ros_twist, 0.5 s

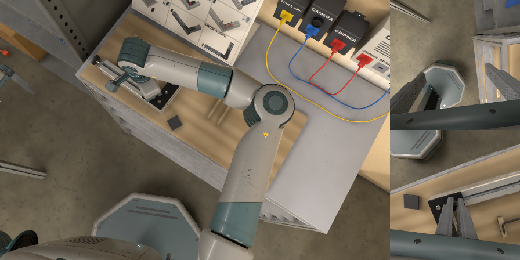R 565 1 917, 0 0 -100, 79 61 0, 9. L 421 331 1040, 0 0 -100, 91 -42 0, 128. Base. Camera 240 -182 1867, 24 2 -97, 15 -99 1

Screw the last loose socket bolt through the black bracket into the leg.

right_twist: {linear: {x: 0.001, y: -0.002, z: 0.000}, angular: {x: 0.01, y: 0.00, z: -0.67}}
right_gripper: {position: 0.000}
left_twist: {linear: {x: 0.000, y: 0.000, z: 0.000}, angular: {x: 0.00, y: 0.00, z: 0.00}}
left_gripper: {position: 0.128}
cmd_vel: {linear: {x: 0.000, y: 0.000}, angular: {z: 0.000}}
